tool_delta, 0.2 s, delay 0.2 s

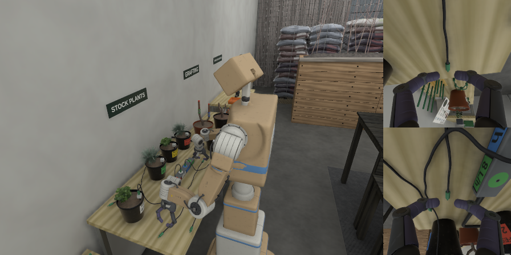R 30 934 1430, 11 93 36, -90 -6 42, 26, tips 0 -22 130, 0 21 131. L -193 931 817, -26 93 -27, 80 5 -59, 26, tips 0 21 130, 0 -21 130. Base. Camera 983, -2 42 91, 100 5 0

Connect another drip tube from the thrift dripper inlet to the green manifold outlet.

R500500513500500500499i500500500 L500501513500500500501t500501500i500500500 B500500500
